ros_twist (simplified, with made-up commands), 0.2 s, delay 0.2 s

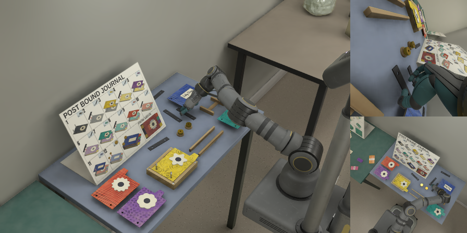R 621 -75 7, 42 -3 -91, 9 100 0, 14, tips 15 21 91, 14 58 91, 5 37 62. Base. Camera -220 1197 1264, 44 -63 -64, -80 -60 4

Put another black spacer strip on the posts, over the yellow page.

twist: {linear: {x: 0.000, y: 0.000, z: 0.000}, angular: {x: 0.00, y: 0.00, z: 0.00}}
gripper: {position: 0.012}
thumb: {thumb_x: 0.000, thumb_y: 0.013, thumb_z: 0.000}
index: {index_x: 0.000, index_y: -0.013, index_z: 0.000}
middle: {middle_x: 0.000, middle_y: 0.000, middle_z: 0.000}
cmd_vel: {linear: {x: 0.000, y: 0.000}, angular: {z: 0.00}}
